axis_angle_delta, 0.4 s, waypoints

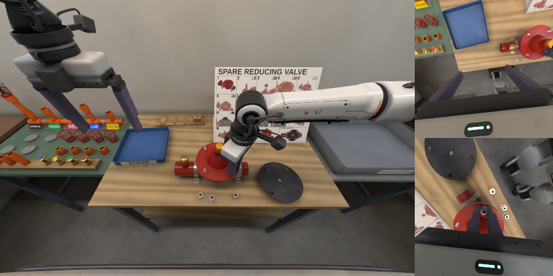R 396 -93 126, 0 0 -100, -77 64 0, 18. L 409 249 319, 0 0 -100, -1 -100 0, 128. Base. Head 0 48. Camera 149 0 564, 67 0 -74, 0 -100 0

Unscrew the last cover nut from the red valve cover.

right position: 0.0 0.1 0.0; rotation: 0.00 0.00 1.00 54.3; gripper: 0.0
left position: 0.1 0.0 0.0; rotation: -0.31 0.14 0.94 0.6
base: 0.0 0.0 0.0
head: -0.2 0.0
